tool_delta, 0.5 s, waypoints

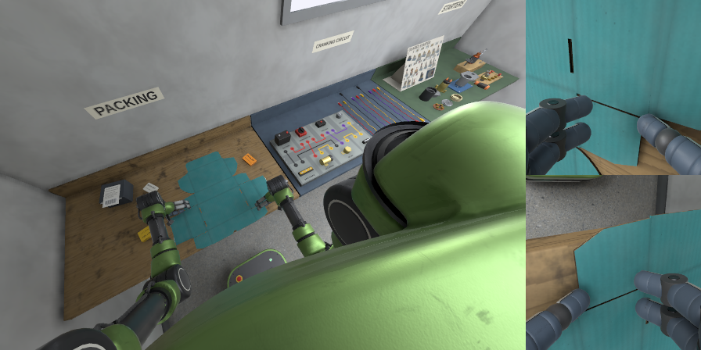R -2 889 321, -51 84 -17, -72 -53 -46, 34, tips 0 -27 146, 12 24 146, -12 24 147. L -412 889 305, 42 85 34, -78 52 -35, 34, tips 0 27 146, 12 -24 147, -12 -24 147. Base. Camera 919, 0 87 50, 100 0 0

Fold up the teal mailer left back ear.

R519498498499500500503t500498501i500501500m500500500 L532500497500501499502t500501501i500499499m500499499 B500500500
